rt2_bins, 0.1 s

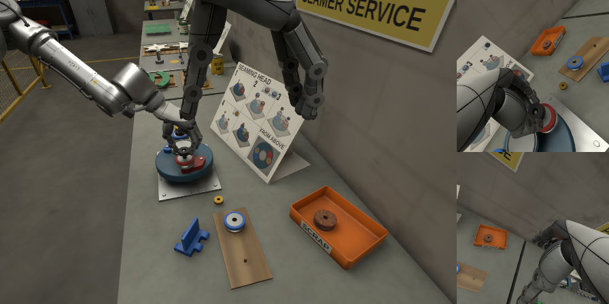R 602 116 1332, 0 0 -100, 100 0 0, 104, tips 9 -10 133, 25 112 135, 7 113 135, -11 113 131. L 475 492 1006, 0 0 -100, -99 10 0, 28, tips 15 -28 134, 26 -71 135, 6 -72 135, -11 -47 60. Camera 566 -138 1457, 5 80 -60, 100 -8 -2

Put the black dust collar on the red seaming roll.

0 128 128 128 128 128 128 0 128 128 128 128 128 128 128 128 128 128 128 128 128 128 126 128 128 128 224 128 128 128 128 128 128 128 128 128 128 128 128
